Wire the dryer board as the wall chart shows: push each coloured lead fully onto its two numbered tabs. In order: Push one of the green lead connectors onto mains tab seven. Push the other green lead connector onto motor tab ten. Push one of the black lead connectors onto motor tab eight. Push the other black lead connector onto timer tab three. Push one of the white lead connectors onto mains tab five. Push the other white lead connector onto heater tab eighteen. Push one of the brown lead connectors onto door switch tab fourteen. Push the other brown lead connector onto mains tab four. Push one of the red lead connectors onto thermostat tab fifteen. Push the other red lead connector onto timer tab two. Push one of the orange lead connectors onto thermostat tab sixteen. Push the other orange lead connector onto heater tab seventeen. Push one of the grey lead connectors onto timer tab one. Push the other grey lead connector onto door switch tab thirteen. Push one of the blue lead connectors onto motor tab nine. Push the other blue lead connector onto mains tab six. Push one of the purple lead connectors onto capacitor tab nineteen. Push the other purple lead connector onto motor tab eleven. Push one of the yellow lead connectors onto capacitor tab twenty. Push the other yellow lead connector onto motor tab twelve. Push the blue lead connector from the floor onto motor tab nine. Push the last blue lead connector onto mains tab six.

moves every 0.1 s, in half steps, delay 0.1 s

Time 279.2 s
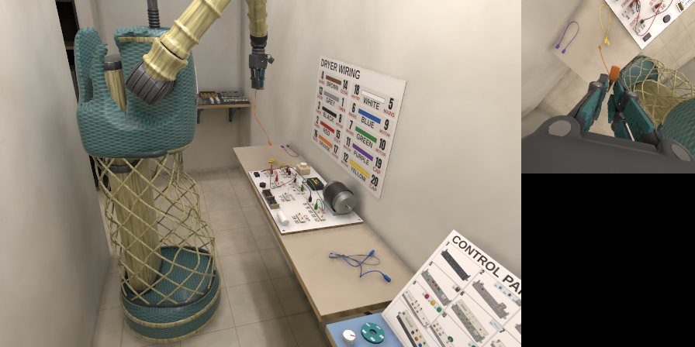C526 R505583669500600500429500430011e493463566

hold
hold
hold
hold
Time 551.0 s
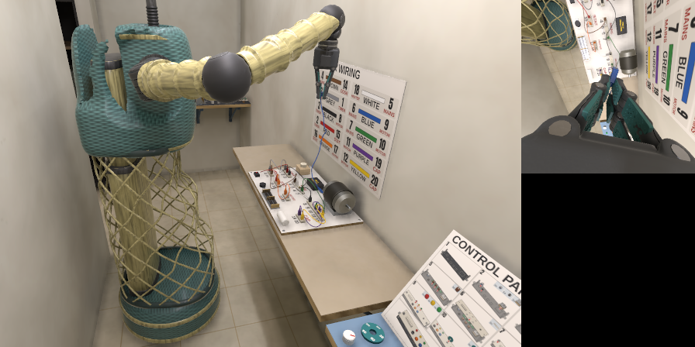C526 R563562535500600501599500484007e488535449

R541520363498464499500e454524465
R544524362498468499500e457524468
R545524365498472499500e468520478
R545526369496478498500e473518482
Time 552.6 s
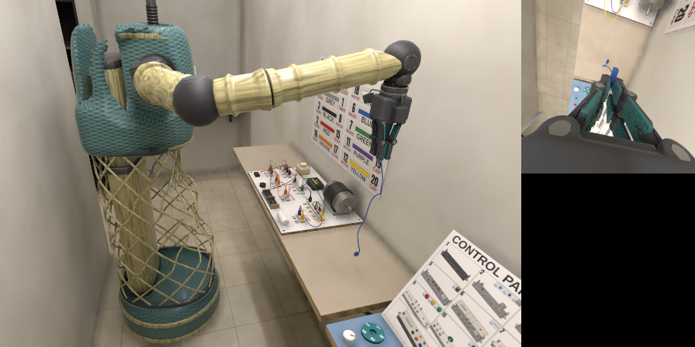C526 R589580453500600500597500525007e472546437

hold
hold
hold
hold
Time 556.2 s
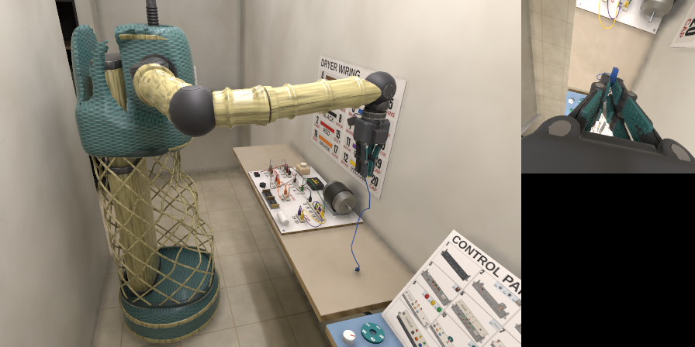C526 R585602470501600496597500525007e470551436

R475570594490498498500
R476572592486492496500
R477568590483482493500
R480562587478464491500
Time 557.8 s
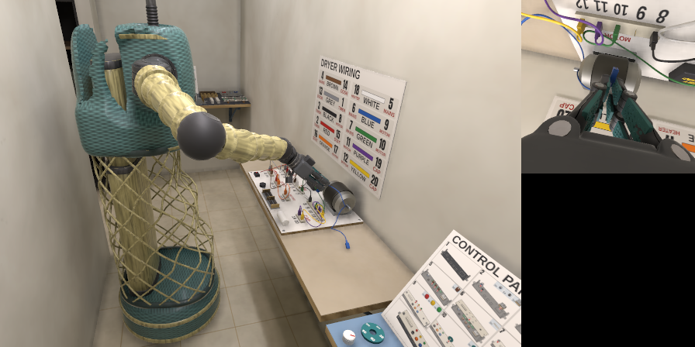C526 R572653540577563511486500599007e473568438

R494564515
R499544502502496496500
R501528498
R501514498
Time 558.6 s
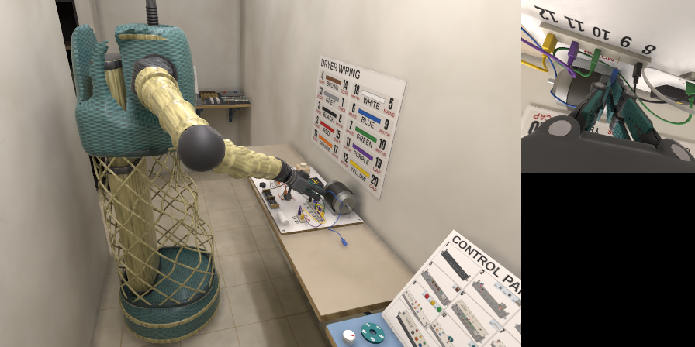C526 R571666543580557521474500597007e473576438

hold
hold
hold
hold
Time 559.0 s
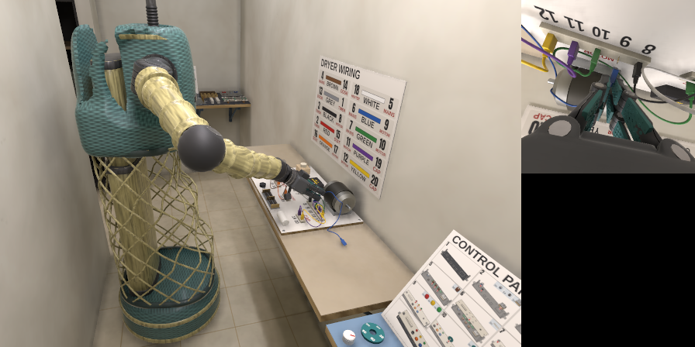C526 R571666543580557521474500597007e473576439

R504500500
hold
hold
hold
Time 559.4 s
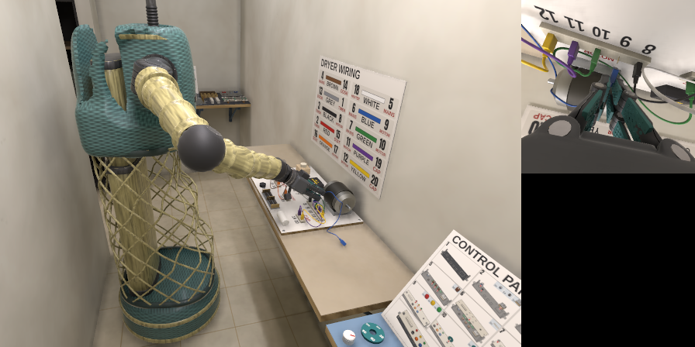C526 R571666543579557521474500597007e473576438

hold
hold
hold
hold
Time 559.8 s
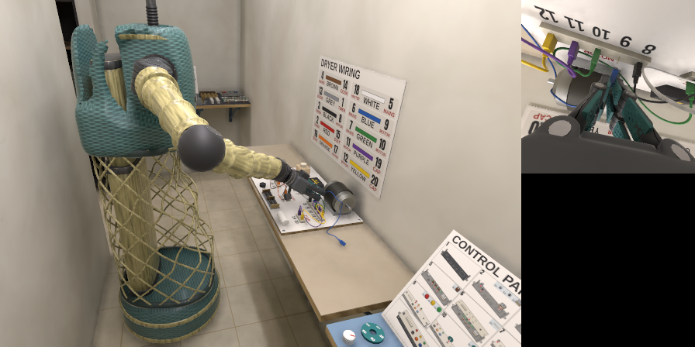C526 R571666543579557521474500597007e473576438

hold
hold
hold
hold
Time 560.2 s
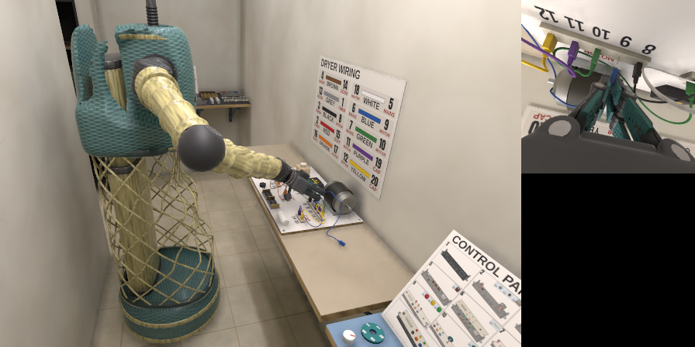C526 R571666543579557521474500597007e473576438

hold
hold
hold
hold
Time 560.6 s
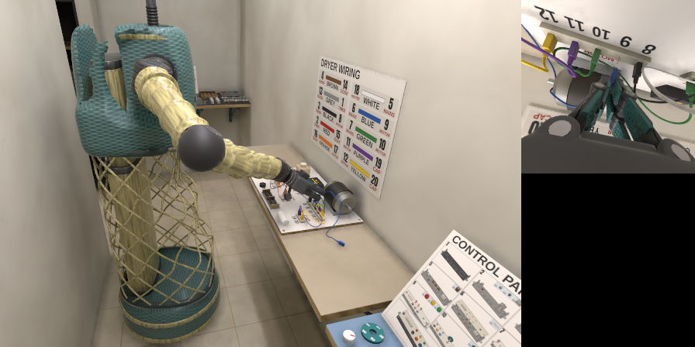C526 R571666543579557521474500597007e473576438

hold
hold
R503500499502500496500
R501498498504500491500
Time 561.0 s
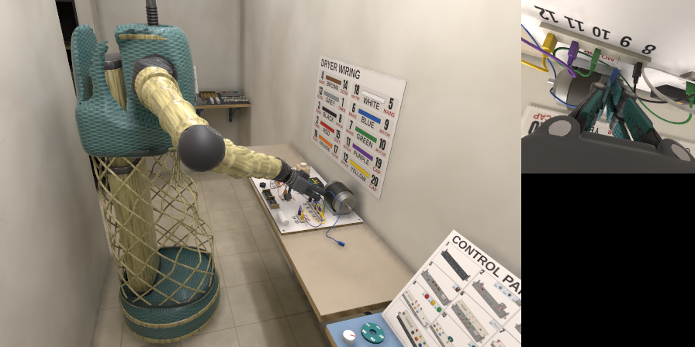C526 R571666543580557521474500597007e473576438

R502498496503500488500
R501498498503500488500
R500500500501500492500
R500500500502500496500
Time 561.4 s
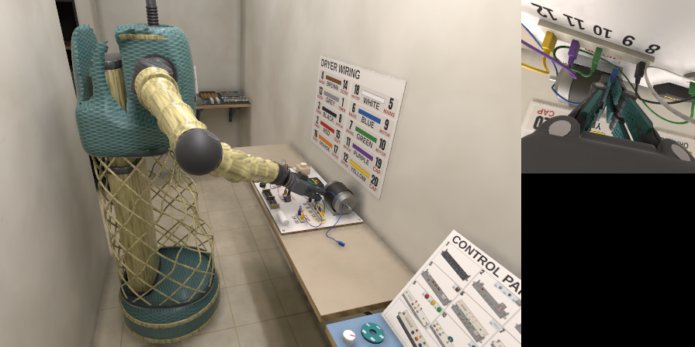C526 R571666543584550523474500597007e471578438

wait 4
R500500500
hold
R500500500
hold
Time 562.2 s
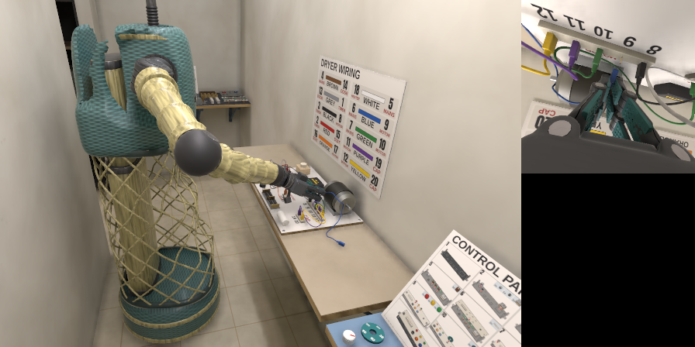C526 R571666542584549523474500597007e471579438

hold
R497502503
R496506505
R496508505
R497508503
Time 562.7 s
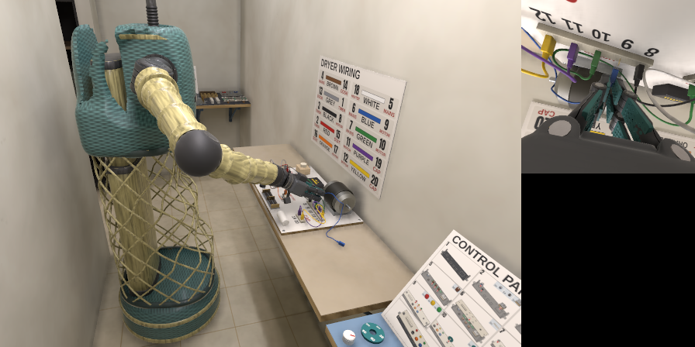C526 R570667543584549523474500597007e471579438

R496504500
R494502499
R490500498
R490498498
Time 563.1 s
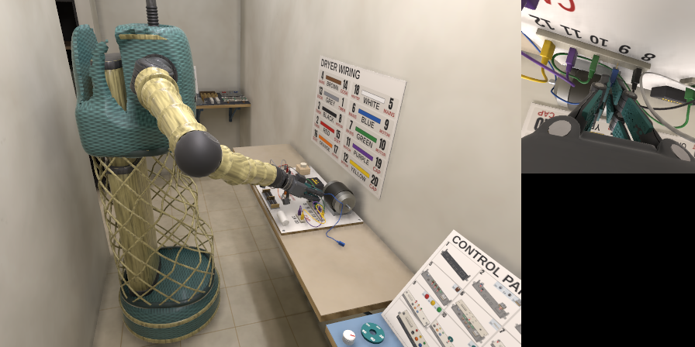C526 R569667542584549523474500597007e471579438

R490496498
R487496499
R486498498
R484498497
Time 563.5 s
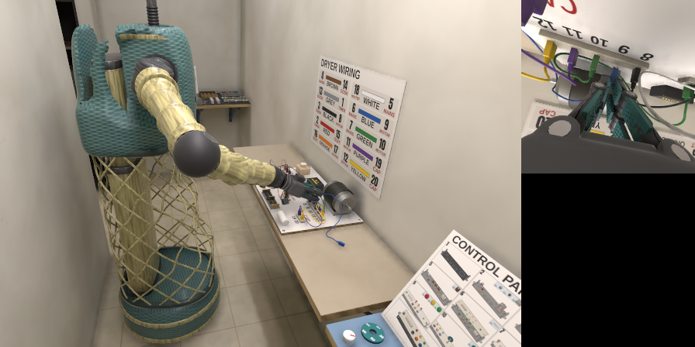C526 R568667542585548523474500597007e470579437

R485500496
R486500496
hold
hold
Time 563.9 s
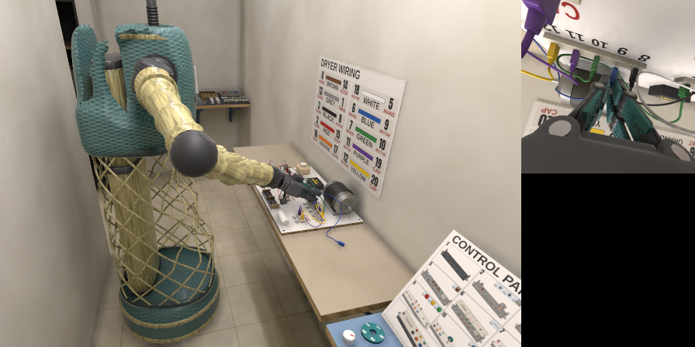C526 R567666542585548523474500596007e468579437

hold
R494502499
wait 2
R494504499
R496508500
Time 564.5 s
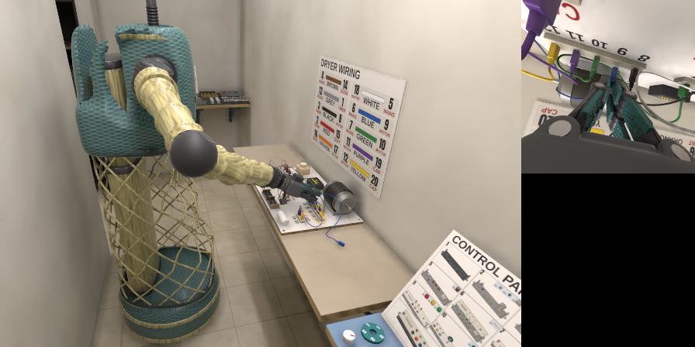C526 R567666542585548523474500597007e468579437

R496514500
R496518500
R497520501e501512503
R497522501
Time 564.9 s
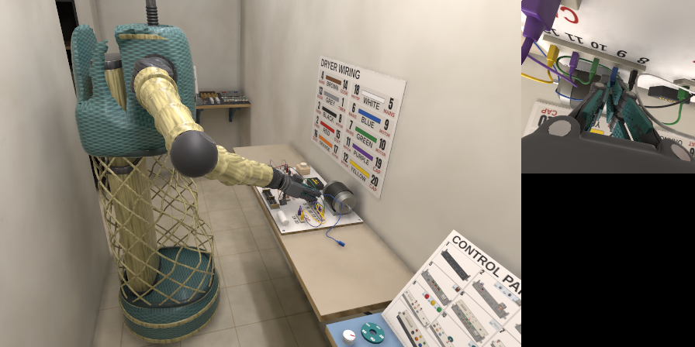C526 R567668542585547523474500597007e469579437

R499520502
R501526503
R501530503498500504500
R502500501499500502500
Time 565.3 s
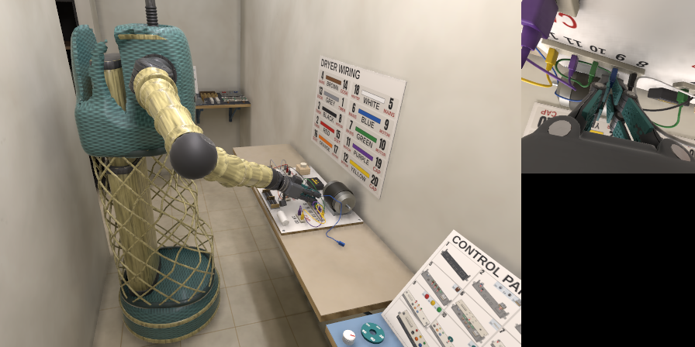C526 R566669542585547523474500597008e469581437

R500496500
hold
hold
hold
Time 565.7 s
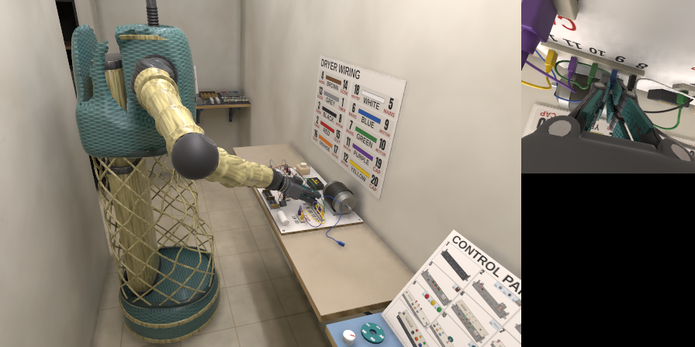C526 R566669542585548523474500597007e469580437

hold
R499500502
hold
hold
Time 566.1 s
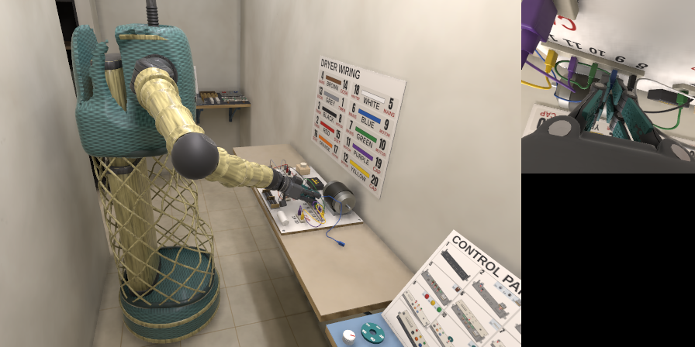C526 R566669542585548523474500597007e469580437

hold
R500500500500500500519
hold
hold
hold
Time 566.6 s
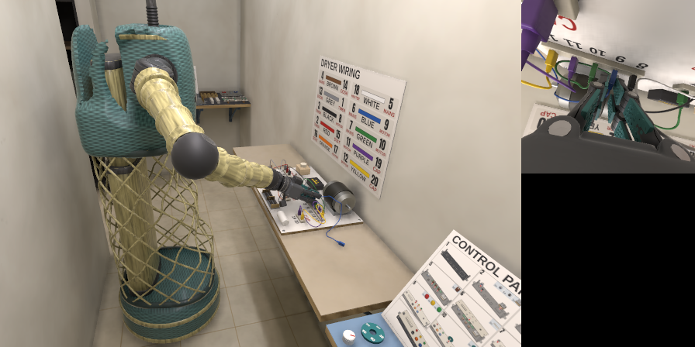C526 R566669542585548523474500597021e469580437

R497498501
R489488500499500502500
R478476495498500504500
R461456490497500512500
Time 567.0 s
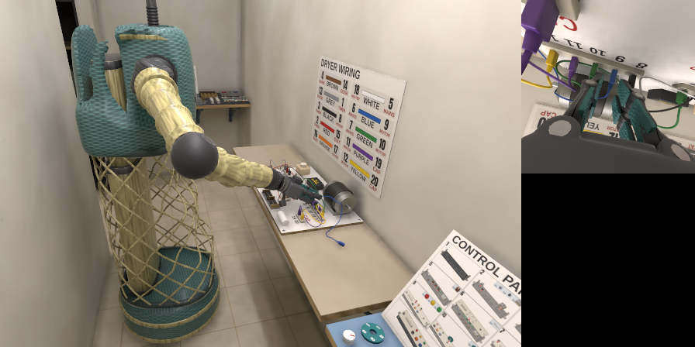C526 R566668541585548523474500597026e468580437

R448440484495500522500
R455444489491500531500
R472460494489500536500
R483472499489500541500e506468501
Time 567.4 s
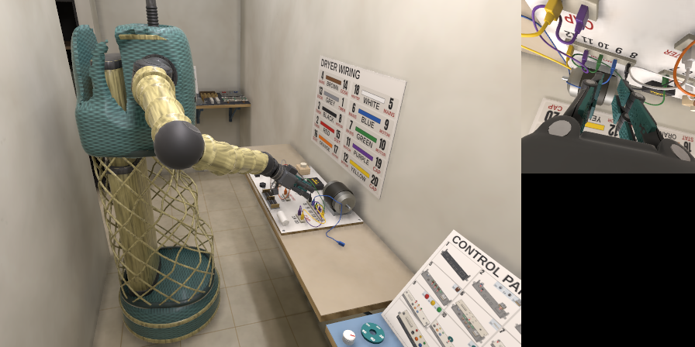C526 R556658539577561520474500597026e461570432

R484474497490502544500e515466504
R483472493488508547500e532462512
R487470490489512552500e545466522
R492474488491524553500e553472525
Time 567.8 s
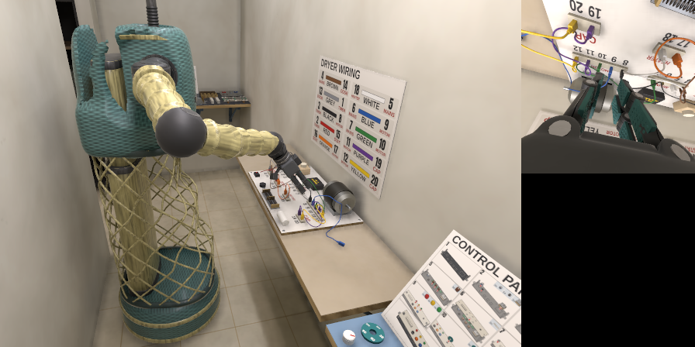C526 R553652537555583513477500597026e464563433

R500478480495546548500
R506484470499562539500
R512490466503572529500
R517496466502576520500
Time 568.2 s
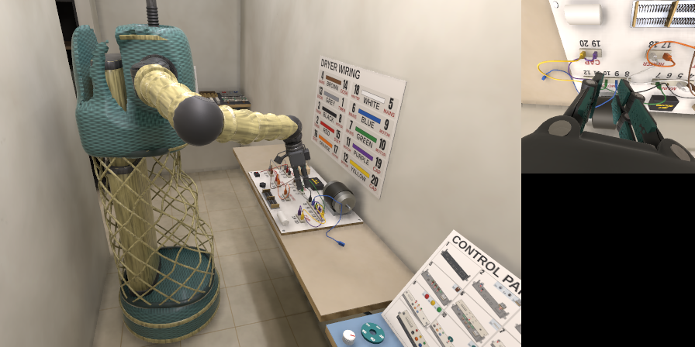C526 R552647532526597499508499600026e473557437

R519500467503578512500e518502510
R519504467503578508500e512510507
R519504465502578505500
R519504465501576503500
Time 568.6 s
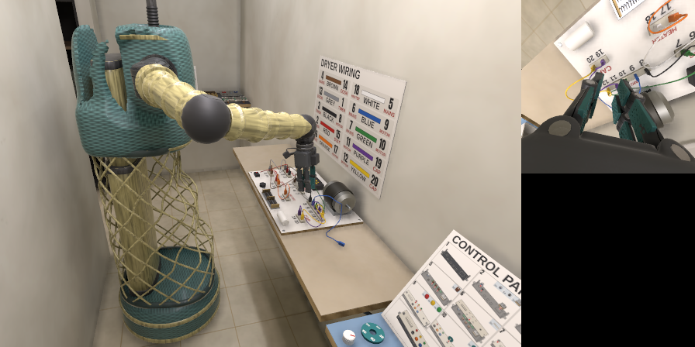C526 R556647525512599492561499579026e477558439

R520506467500576500500
R520506467500576500500
R519506467502578501500
R519506467502578501500
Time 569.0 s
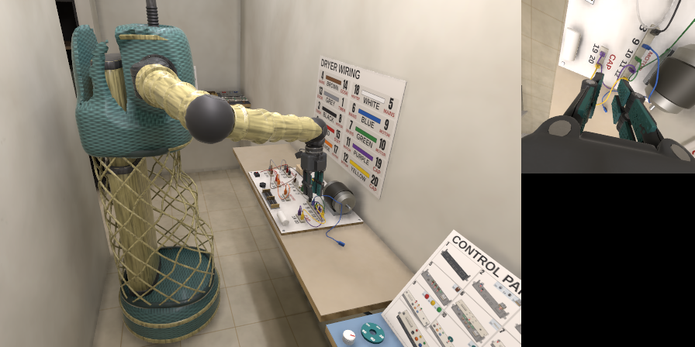C526 R560648517504599488594500533026e478557440

R519506467503578499500e502510501
R520504467501576498500
R519504467501576498500
R520502467503578499500
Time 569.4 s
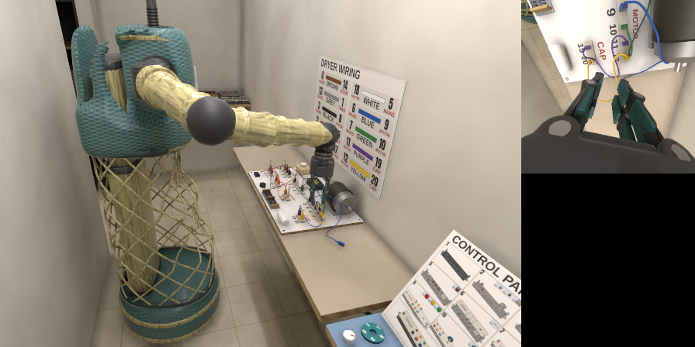C526 R565650509497599489597500475026e479559440

R520506469503576499500
R520506467501576498500
R520506467501578498500
R520504467501576498500
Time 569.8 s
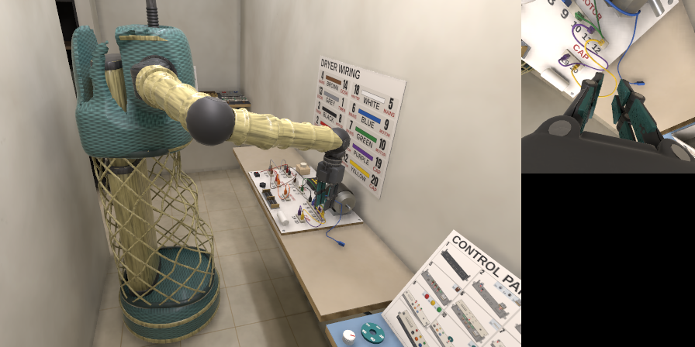C526 R569651502493600494567500426026e479559440

R519504467501578498500
R519504467501576498500
R520506469501576498500
R520506469499578497500
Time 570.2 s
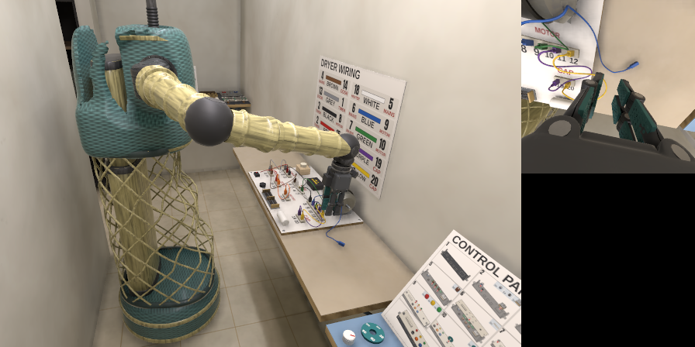C526 R573653495491600499515500401026e478559440

R520508469499576497500
R520510469499576497500
R519512471498576499500
R518516473498578499500
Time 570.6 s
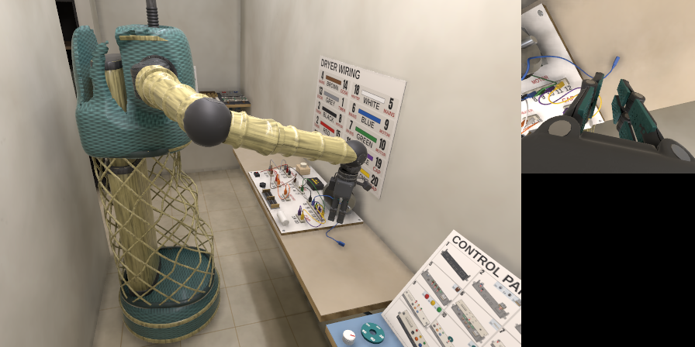C526 R578655487493600503458500409026e477559440

R517522475499578497500
R513532480499574497500
R506544487498564499500
R502548496500552500500
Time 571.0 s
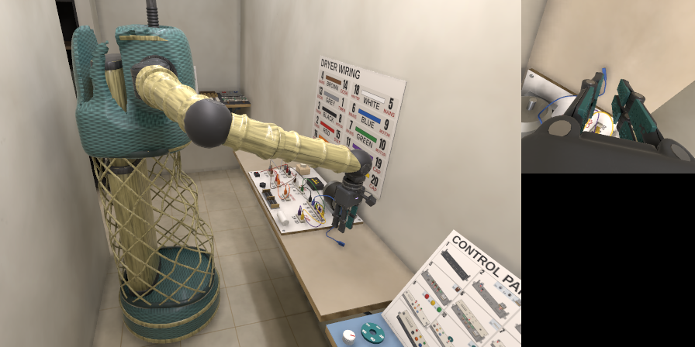C526 R582660482497600506415500448026e478560440

R502536501500536500500e494538499
R499520502500520500500
hold
R497506501
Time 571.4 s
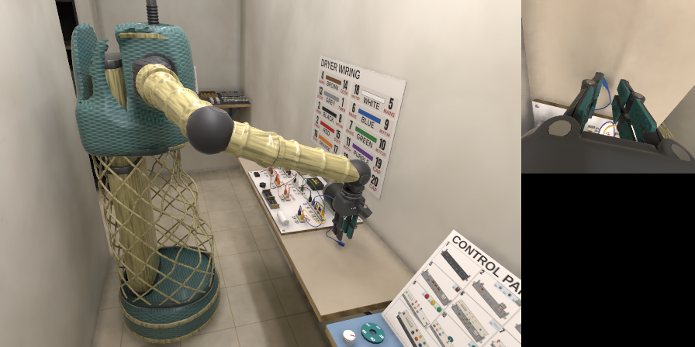C526 R582668481498600506404499474026e478565440

hold
hold
R498498504498492499500
R497500507498480499500
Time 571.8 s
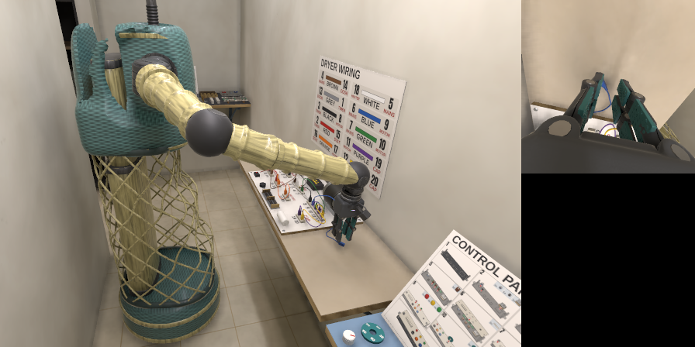C526 R582669481498600506403500474026e478566440

R493504517500462500500
R491504522500446500500
R491504527500440500500
R492504525500442500500
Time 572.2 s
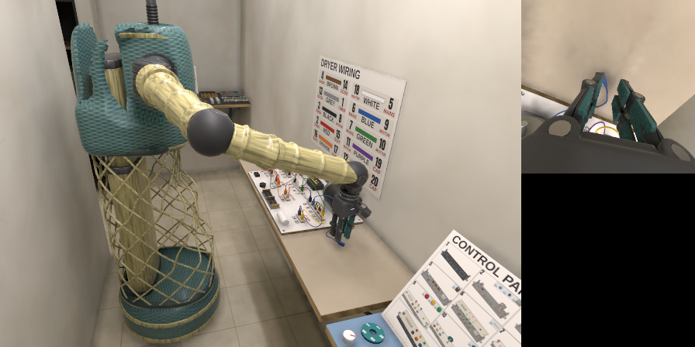C526 R581669484497600505414500450026e479566441

R492504518500456500500
R495502511500474500500
R498500506500488500500
hold
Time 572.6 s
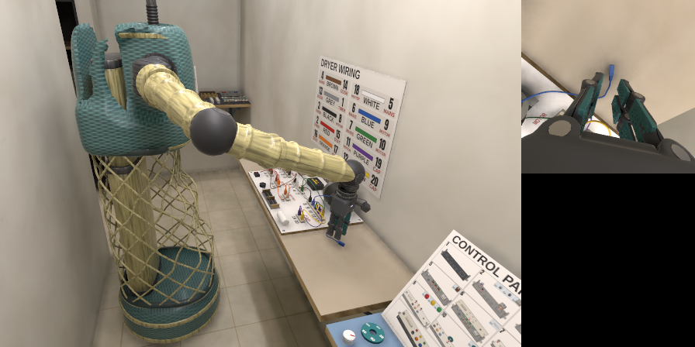C526 R579670487495600504435500424026e480566442

hold
R498508504500490500500
R497520503500482500500
R495526502500480500500
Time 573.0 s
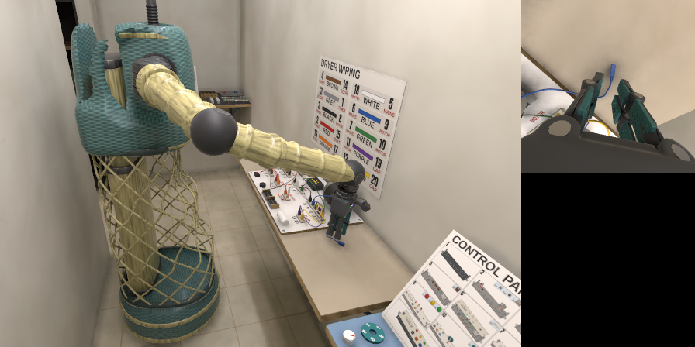C526 R579671488495600504438500421026e480566442

R494526499500480500500e503518503
R496524500
R497522501500496500500
R499516502
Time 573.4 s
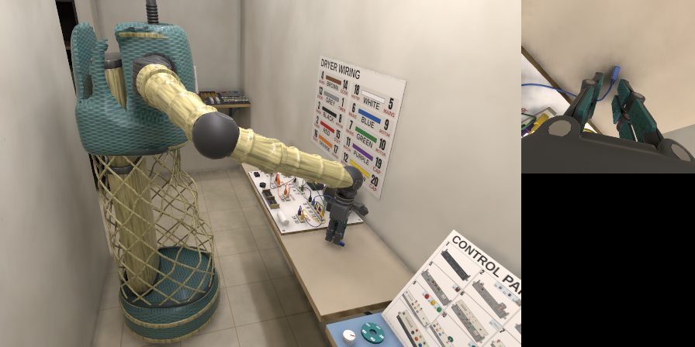C526 R578677488494600503449500414026e481569443

R499510502
R499504502
hold
hold
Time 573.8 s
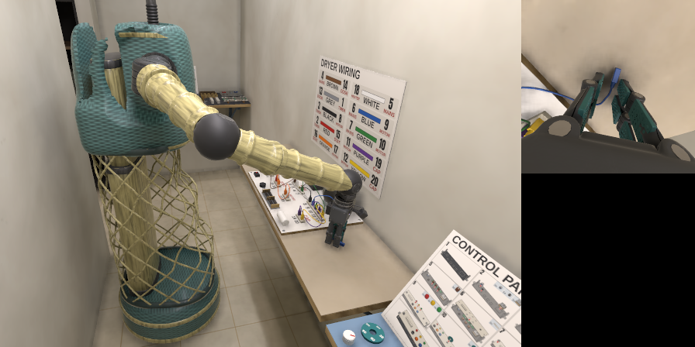C526 R578679488495600503449500414026e482570443

R499504502502500501490
R499504502502500501490
R499504502500500500491
hold
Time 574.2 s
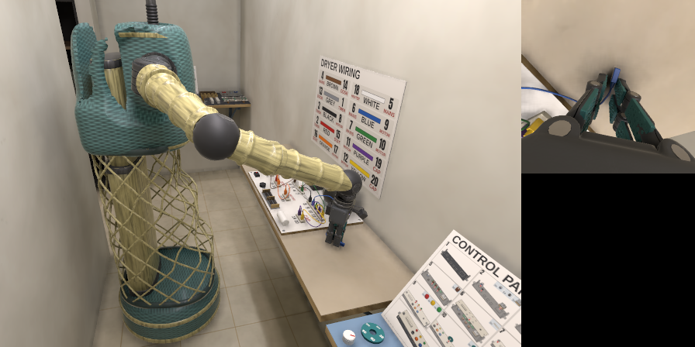C526 R578679488495600504449500414016e482570443

R501502503500500500496
hold
hold
hold
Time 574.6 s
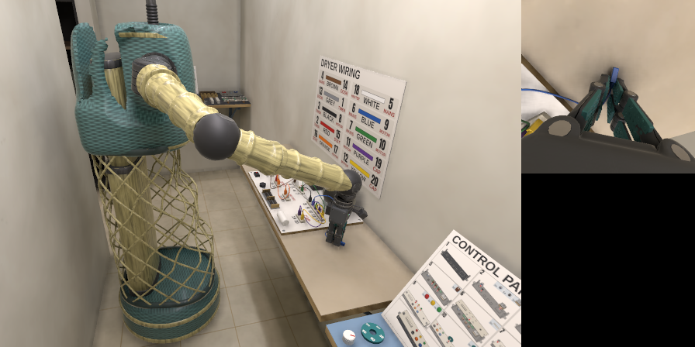C526 R578680488495600503449500414009e482570443

hold
hold
R499502502502500501497
hold
hold
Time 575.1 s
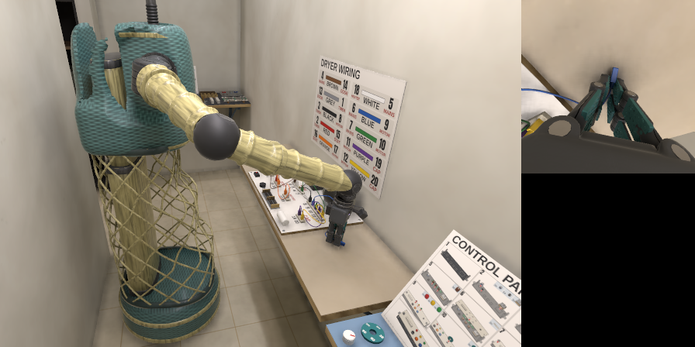C526 R578680488495600504449500414008e482570443

hold
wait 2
R498500504500492500500
R498496504500484500500
R499492506501472503500
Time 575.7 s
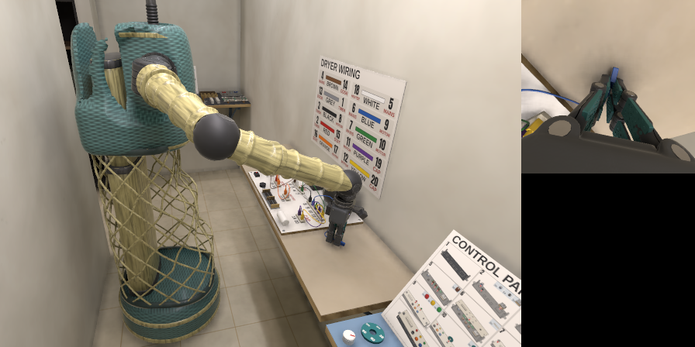C526 R578680488495600503451500413007e482570443

R499486508501458503500
R498482510501442503500
R495478511500432504500
R495476511500426504500
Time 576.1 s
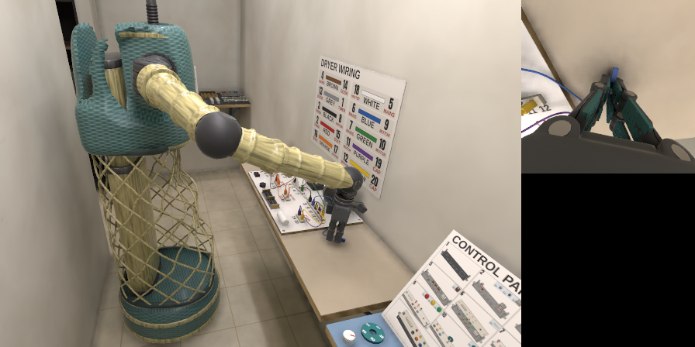C526 R578677489492600502480500402007e483568444

R497476512498424504500e504494502
R497478512498424504500
R497478512498422504500
R498474510498422504500
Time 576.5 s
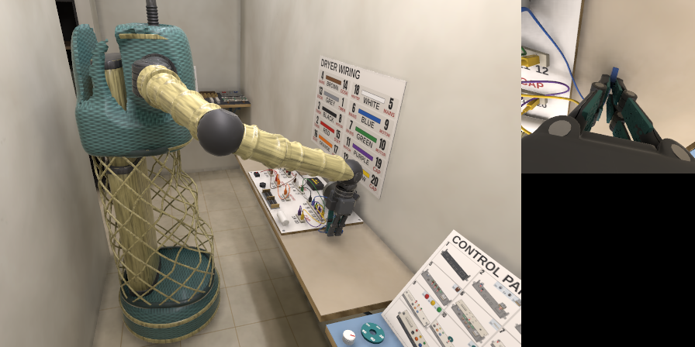C526 R577673491490599496535500406007e484567444

R495478511497422503500
R497476512497422503500
R497476512497422503500e500496500
R498478510497424503500
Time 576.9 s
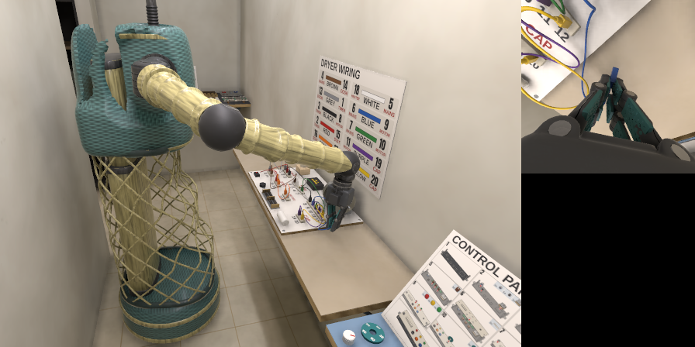C526 R577668494492599489581500442007e485564445

R496478509496424500500
R497478512496424500500
R498476514496422500500
R498476514496422500500
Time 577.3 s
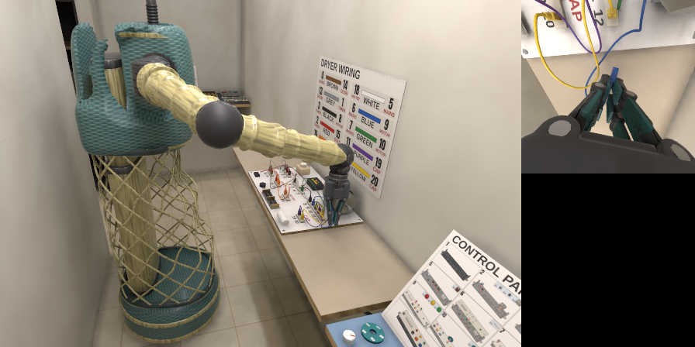C526 R576663496499599484600500496007e483561443

R497476512496422498500e481492488
R497476512496424498500e478498486
R496476514496424498500
R498474519497422497500
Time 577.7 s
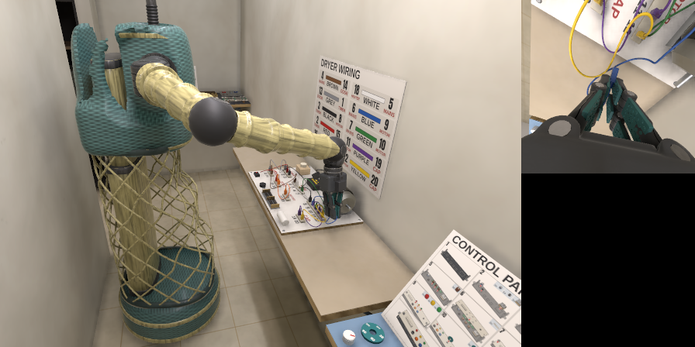C526 R576658498510598483585500552007e479559441

R498474521497422497500
R499472523498424495500
R498472525498424495500e474496484
R497470532499422493500e473500486
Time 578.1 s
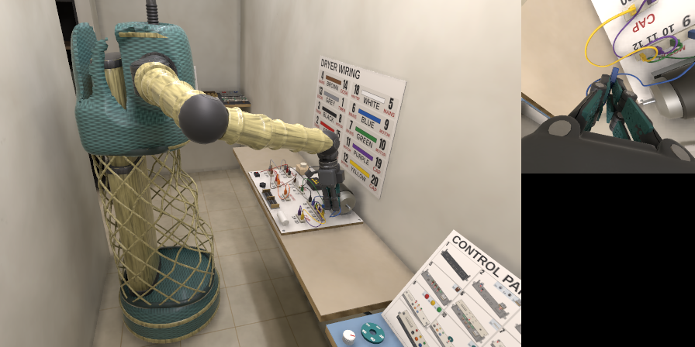C526 R576652502521597490542500591007e474557438

R499466543499424491500
R499458567500432489500
R502450592502446486500
R504448613503468482500
